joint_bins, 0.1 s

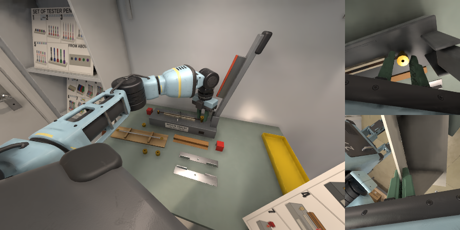R joints 154 65 -110 107 -40 107 -8, 352 -311 281, -41 28 -87, 72 -49 -50, 3. L joints 114 27 -88 64 90 -88 -154, 638 204 91, 2 -5 -100, -20 -98 4, 30. Torso joints 424. Base. Head 37 39. Camera 173 51 484, 62 46 -63, 60 -80 0

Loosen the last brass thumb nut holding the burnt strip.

128 128 128 128 128 128 128 1 128 128 128 128 128 128 128 68 128 128 128 128 128 128
